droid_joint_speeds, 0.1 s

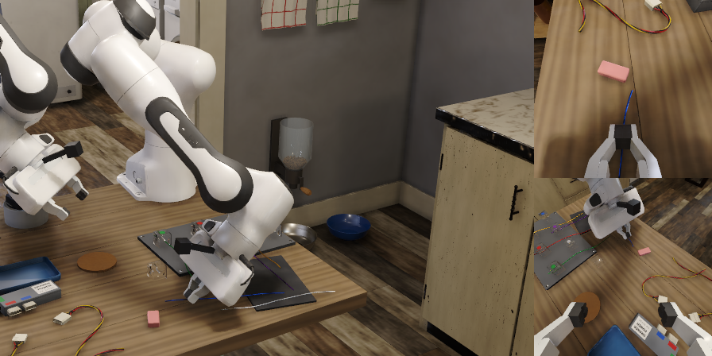R joints -16 -30 76 156 164 15 50, 345 -66 1072, 61 47 -64, 62 -79 1, 80. L joints 72 57 -56 118 102 82 35, 549 76 911, -15 -68 -71, -98 22 0, 0. Camera 1770 -832 1823, -68 61 -40, 65 76 4

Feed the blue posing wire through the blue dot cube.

[0.00, 0.00, 0.00, 0.00, 0.00, 0.00, 0.00, 0.00, 0.19, -0.16, -0.10, 0.07, -0.07, -0.05, 0.14, 0.98]
